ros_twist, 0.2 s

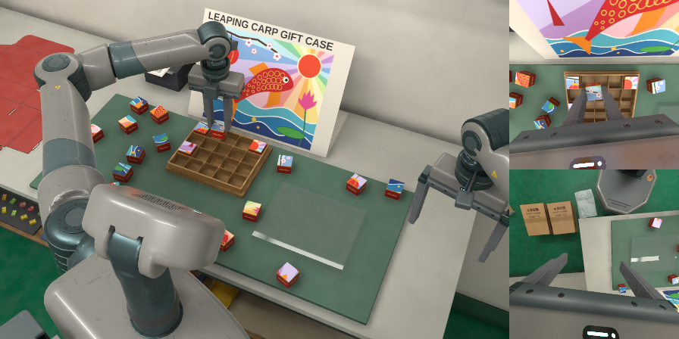R 579 -160 1051, 0 0 -100, -12 99 0, 128. L 579 482 895, -1 0 -100, 47 -88 0, 35. Base. Camera -91 -339 1921, 46 47 -75, 71 -70 -1

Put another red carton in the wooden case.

right_twist: {linear: {x: 0.000, y: 0.000, z: 0.000}, angular: {x: 0.00, y: 0.00, z: 0.00}}
right_gripper: {position: 0.128}
left_twist: {linear: {x: 0.031, y: -0.026, z: -0.014}, angular: {x: -0.02, y: 0.00, z: -0.25}}
left_gripper: {position: 0.030}
cmd_vel: {linear: {x: 0.000, y: 0.000}, angular: {z: 0.00}}
